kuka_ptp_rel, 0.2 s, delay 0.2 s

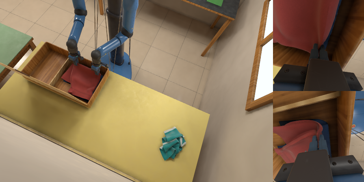R joints -21 -3 97 -3 -86 109, 431 -96 83, 15 1 -99, -99 -2 -15, 8. L joints -19 -5 99 -3 -86 -69, 424 111 83, 15 1 -99, -99 -3 -15, 7. Torso joints 836. Base. Camera 965 613 1403, -38 -9 -92, -44 90 9

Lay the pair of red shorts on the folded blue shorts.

R: PTP_REL {A1 0.11, A2 0.41, A3 -1.81, A4 0.26, A5 0.66, A6 -0.07}
R: GRIP(4.7)
L: PTP_REL {A1 -0.04, A2 0.74, A3 -2.14, A4 0.16, A5 0.18, A6 0.05}
L: GRIP(4.7)
